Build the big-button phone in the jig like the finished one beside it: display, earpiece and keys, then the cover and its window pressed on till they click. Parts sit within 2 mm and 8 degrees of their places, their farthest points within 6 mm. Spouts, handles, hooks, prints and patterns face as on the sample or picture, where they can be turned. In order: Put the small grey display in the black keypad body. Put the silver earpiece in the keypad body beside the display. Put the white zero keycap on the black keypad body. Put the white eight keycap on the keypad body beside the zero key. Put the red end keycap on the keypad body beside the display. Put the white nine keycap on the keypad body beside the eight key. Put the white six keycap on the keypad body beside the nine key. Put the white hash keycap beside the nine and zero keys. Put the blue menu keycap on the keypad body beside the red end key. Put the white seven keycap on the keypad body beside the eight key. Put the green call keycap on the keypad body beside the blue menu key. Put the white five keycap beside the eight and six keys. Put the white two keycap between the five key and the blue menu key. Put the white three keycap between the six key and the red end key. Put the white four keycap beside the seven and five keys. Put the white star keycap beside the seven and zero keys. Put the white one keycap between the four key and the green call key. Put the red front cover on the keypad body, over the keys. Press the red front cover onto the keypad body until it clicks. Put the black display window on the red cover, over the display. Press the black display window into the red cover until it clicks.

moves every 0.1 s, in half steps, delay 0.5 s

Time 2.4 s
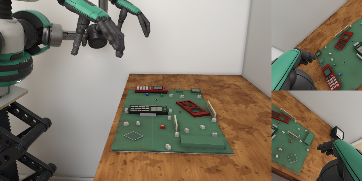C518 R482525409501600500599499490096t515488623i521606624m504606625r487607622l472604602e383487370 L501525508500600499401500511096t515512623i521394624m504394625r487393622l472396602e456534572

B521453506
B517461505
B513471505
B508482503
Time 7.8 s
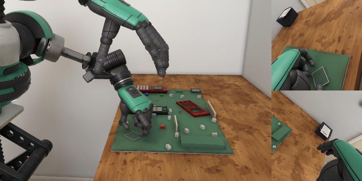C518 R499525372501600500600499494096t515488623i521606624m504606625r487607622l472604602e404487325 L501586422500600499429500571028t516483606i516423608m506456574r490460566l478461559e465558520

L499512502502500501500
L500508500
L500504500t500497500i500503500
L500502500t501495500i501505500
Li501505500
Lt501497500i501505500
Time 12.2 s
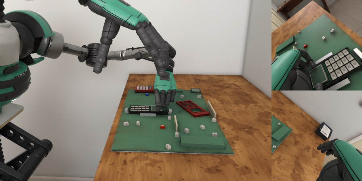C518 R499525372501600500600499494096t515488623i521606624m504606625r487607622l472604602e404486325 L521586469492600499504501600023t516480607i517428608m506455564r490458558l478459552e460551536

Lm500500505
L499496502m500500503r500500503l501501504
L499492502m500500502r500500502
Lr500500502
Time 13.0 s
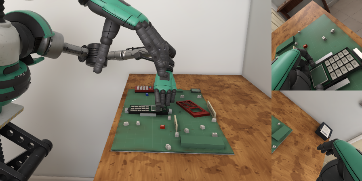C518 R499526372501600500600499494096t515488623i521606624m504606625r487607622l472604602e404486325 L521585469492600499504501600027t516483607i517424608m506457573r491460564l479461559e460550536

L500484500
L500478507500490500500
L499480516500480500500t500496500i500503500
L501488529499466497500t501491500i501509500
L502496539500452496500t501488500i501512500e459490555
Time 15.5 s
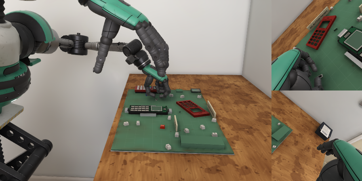C518 R499525372501600500600499494096t515488623i521606624m504606625r487607622l472604602e404487325 L524586500501600500403501525004t518467606i518439608m506457574r490460566l479461559e434542561

L500504500
hold
hold
Lt500498500i500502500
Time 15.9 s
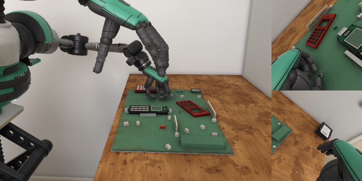C518 R499525372501600500600499494096t515488623i521606624m504606625r487607622l472604602e404487325 L524588501500600500403500525004t518467606i518439608m506457574r490460566l479461559e434543560

Lt500496500i500505500
Lt500496500
Lt500497500i501505500
Li501505500
Lt500499500i501505500
Lt500502499i500501499
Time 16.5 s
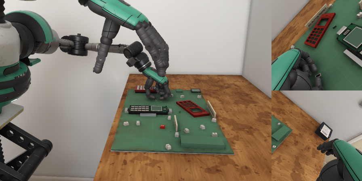C518 R499525372501600500600499494096t515488623i521606624m504606625r487607622l472604602e404487325 L524589501500600500403500525003t518466606i518440608m506457574r490460566l479461559e435543560

Lt500499498i500502498m500500499r500499499l500500499
Lm500500497r500500497l500500497
L500494500t500497499i500503499
L498486499m500500497r500500497l501500497
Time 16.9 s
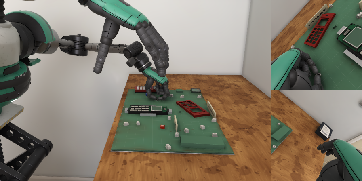C518 R499525372501600500600499494096t515488623i521606624m504606625r487607622l472604602e404487325 L524589501500600500403500525000t518463607i519446609m506457574r490460566l479461559e435543560

L501478491500498500500m500500497r500500497
L503474480500494500500m500500497r500499498l500499498
L506476464500490500500t501496498m500500497r500499498e528504485
L506482449500488500500
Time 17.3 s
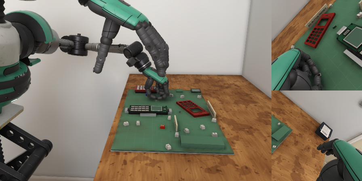C518 R499526372501600500600499494096t515488623i521606624m504606625r487607622l472604602e404487325 L524588501500600500403500525000t517464606i519446607m506457572r490460563l479461557e435543560

L508490439501484498500
L509496433501482498500
L511498429500482500500
L511498429498482499500
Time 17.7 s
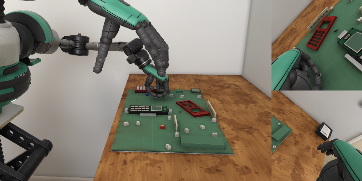C518 R499525372501600500600499494096t515488623i521606624m504606625r487607622l472604602e404487325 L524584497500600500402500521000t517464606i519447608m507457568r490460560l478460555e438543559

L508502434500484500500
L506506445500486500500
L505506458501490498500
L504506472501492498500
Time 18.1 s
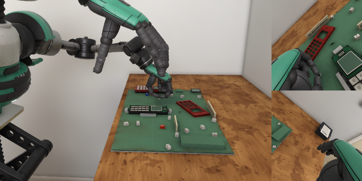C518 R499525372501600500600499494096t515488623i521606624m504606625r487607622l472604602e404487325 L526583483500600500400500509000t517464606i519446608m507457567r490459560l478460554e448548550

L502502485
hold
hold
L499500502
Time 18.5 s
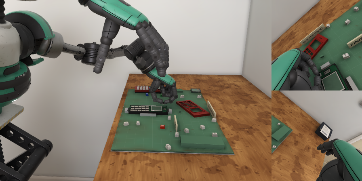C518 R499526371501600500600499494096t515488623i521606624m504606625r487607622l472604602e404487325 L528583472500600500400500499000t517464606i519446608m507457567r490459560l478460554e456552541

L499500502497500501500
L499502502493504500500
L501504503488510500500
L499506502490508501500
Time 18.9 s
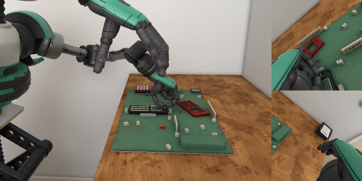C518 R499525372501600500600499494096t515488623i521606624m504606625r487607622l472604602e404487325 L529584470500600500400500497000t517464606i519446608m507457567r490459560l478460554e457552539

L499506502494504501500e493494507
L500506500
L500504500
hold
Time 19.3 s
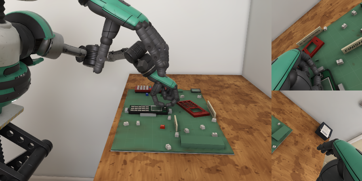C518 R499526372501600500600499494096t515488623i521606624m504606625r487607622l472604602e404487325 L529585470500600495400500501000t517464606i519446608m507457567r490459560l478460554e455553541

Lt500497499r500499499l500500499
Lt500499500i500501500l500500499
Lt500501500i500499500r500501500l500500501
Lt500502500r500501501l500500501
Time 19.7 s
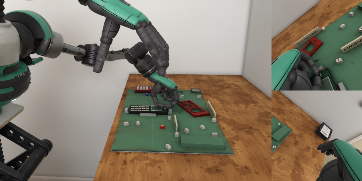C518 R499526371501600500600499494096t515488623i521606624m504606625r487607622l472604602e404486325 L528586470499600494400499502000t517464606i519446608m507457567r490459560l478460554e454552542

Lt500503500i500498500
Lt500503500i499497500
Lt500505501i499496500
hold
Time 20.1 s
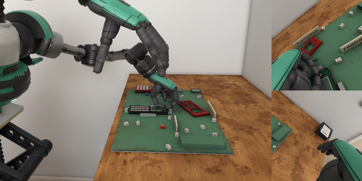C518 R499526372501600500600499494096t515488623i521606624m504606625r487607622l472604602e404486325 L528586470499600494400499502000t517464606i519446608m507457567r490459559l478460554e454552542

Lt500504501
L500496500
L500494500
L500494500t500499500i500499500m500500501
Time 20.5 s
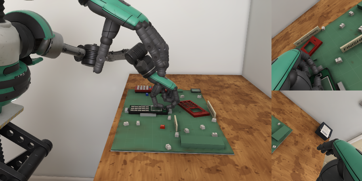C518 R499525372501600500600499494096t515488623i521606624m504606625r487607622l472604602e404486325 L528586470499600494400499502004t517468606i518442608m507457567r490460560l478460555e454552542

Lt500497500i500498500m500500504r500500502l501500502
Lt500496500m500500505r500500504
Lm500500505r500500504
L500498500r500500502l500500502
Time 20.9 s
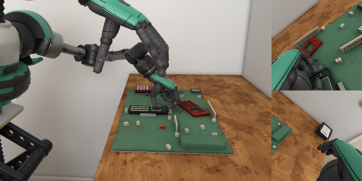C518 R499526372501600500600499494096t515488623i521606624m504606625r487607622l472604602e404486325 L528585470499600494400499502007t517471607i518441608m507457567r490460560l478460555e454552542

L500492500m500500502r500500502
L499484502r500500502
L501480510500494500500
L505482522502486501500t500502500i499498500l500501501
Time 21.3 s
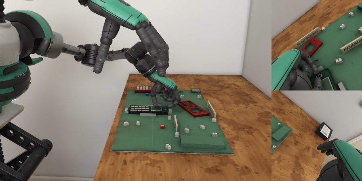C518 R499525372501600500600499494096t515488623i521606624m504606625r487607622l472604602e404486325 L528585470499600494400499502004t517467607i518439608m507457572r490460564l478460557e455552542

L510488537503474499500
L513494551503466499500
L514498565503456499500l501500501
L517500574502450501500
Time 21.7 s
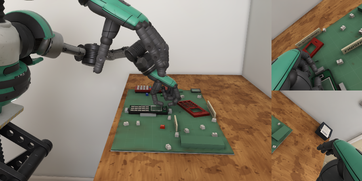C518 R499525372501600500600499494096t515488623i521606624m504606625r487607622l472604602e404486325 L529582471499600494400499499004t517467607i518439608m507457574r490460566l478460558e455551542

L519500580503446502500
L520500581503444502500e504490500
L520498581503446502500
L520500578503448502500
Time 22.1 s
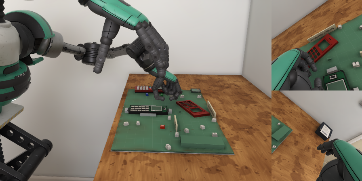C518 R499526372501600500600499494096t515488623i521606624m504606625r487607622l472604602e404486325 L531581480501600495403500477007t517469607i518437608m507457574r490460566l478461559e454550543

L516508569503454502500
L514514556503460502500
L511516542503470502500
L508516529502480501500
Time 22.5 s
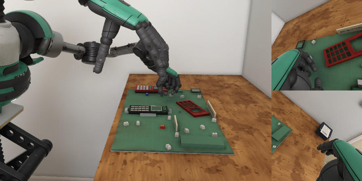C518 R499526372501600500600499494096t515488623i521606624m504606625r487607622l472604602e404486325 L535581500501600497422499438007t517469607i518437608m507457574r490460566l479460560e454549544

L502510515501490498500
hold
hold
hold
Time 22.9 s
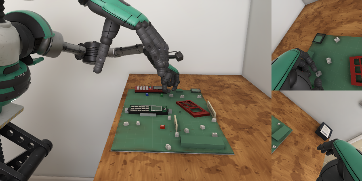C518 R499526372501600500600499494096t515488623i521606624m504606625r487607622l472604602e404486325 L538584511499600499440498420007t517469607i518437608m507457574r490460566l479460560e456550542

L501506498502500501500
L499512497
L498514499
L500512500
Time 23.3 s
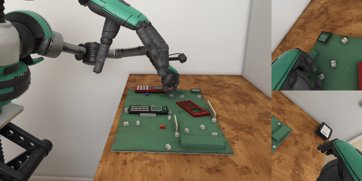C518 R499525372501600500600499494096t515488623i521606624m504606625r487607622l472604602e404486325 L538585512500600499443499418007t517469607i518437608m507457574r490460566l479460560e455550542

L500508500
L500504500t500497500i500504500
Lt500495500i501506500
hold
Li501506499
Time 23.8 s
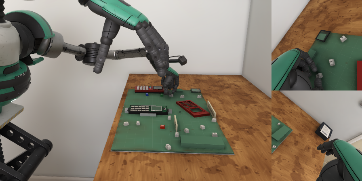C518 R499526372501600500600499494096t515488623i521606624m504606625r487607622l472604602e404486325 L538588512500600500443500418007t517469607i518437608m507457574r490460566l479460560e455551541

Li500506499
Lt500502499i500501499
Lt501499497i501502498m500500498r500500498l500500498
Lm500500497r500500497
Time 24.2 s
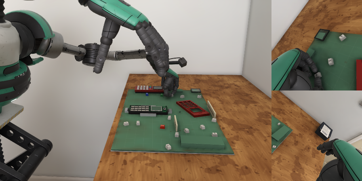C518 R499525372501600500600499494096t515488623i521606624m504606625r487607622l472604602e404486325 L538588512500600500443500418001t517465607i518442609m507457574r490460566l479460560e455551541

Lt500497499i500503499m500500497r500500497l500500497
L500492500m500500497r500500497
L498484499m500500497r500500497l500500498
L493474493499506502500t501497499i501503499m500500497l500499498
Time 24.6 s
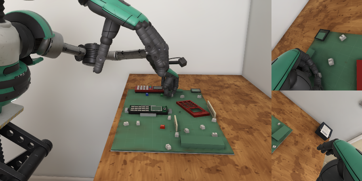C518 R499526372501600500600499494096t515488623i521606624m504606625r487607622l472604602e404486325 L538588512500600500443500418000t517466606i519445608m507457573r490460566l479460559e455551541

L483468485499512502500
L472470473499520502500m500499498r500499498l500499498e492486516
L462478462498526503500
L452488452497534505500
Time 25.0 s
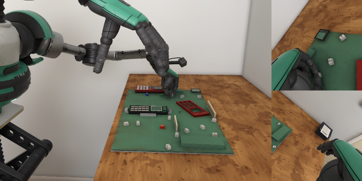C518 R499526372501600500600499494096t515488623i521606624m504606625r487607622l472604602e404486325 L538587512500600500443500418000t517465606i519445608m507457570r490460562l479460556e455551541

L444496442494540506500
L439500436496546507500
L435500431496548507500
L433500430496550507500
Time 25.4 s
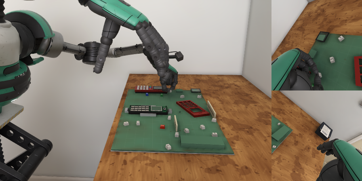C518 R499526372501600500600499494096t515488623i521606624m504606625r487607622l472604602e404487325 L534582507499600499434499424000t518465606i519445608m507456567r490459560l478459554e454549544

L433500430496548507500
L435498434497546508500e497496505
L440500437497544508500
L448502447499538506500
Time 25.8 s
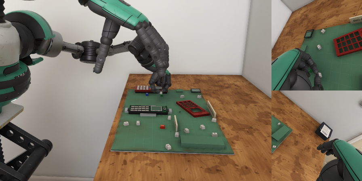C518 R499525372501600500600499494096t515488623i521606624m504606625r487607622l472604602e404487325 L521581493494600498413493451000t518465606i519445608m507456566r490459559l478459553e450549548

L458504455500532504500
L469506467500522504500
L479506477498516503500i500504498r500499500
L489504488
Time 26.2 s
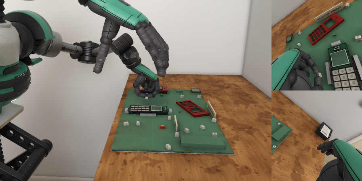C518 R499526372501600500600499494096t515488623i521606624m504606625r487607622l472604602e404487325 L509581481489599499403489479000t518465606i519445608m507456566r490459559l478459553e449549549

hold
L499500502500500500500
hold
hold
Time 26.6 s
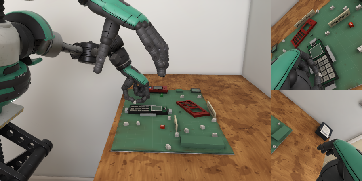C518 R499525372501600500600499494096t515488623i521606624m504606625r487607622l472604602e404487325 L501582472486599501401486499000t518465606i519445608m507456566r490459559l478459553e449551548

L500502500499502494500
L500506500499506490500
L500508500499506490500
L500510500
L500510500
